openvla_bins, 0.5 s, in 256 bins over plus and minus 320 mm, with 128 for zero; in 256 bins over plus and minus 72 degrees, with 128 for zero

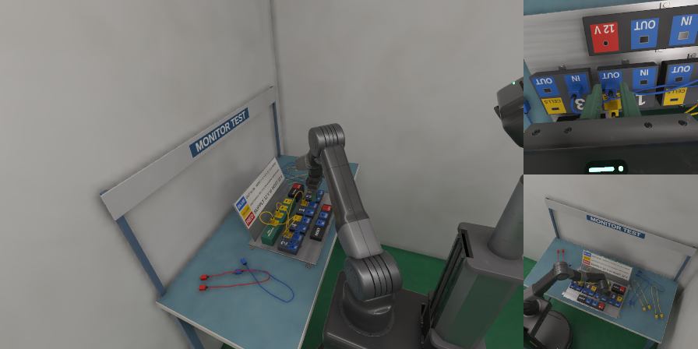R 283 124 1316, 10 84 54, -45 52 -73, 25. Base. Camera 920, -13 -84 -52

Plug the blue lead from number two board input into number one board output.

129 134 131 128 128 128 57 128 128 128
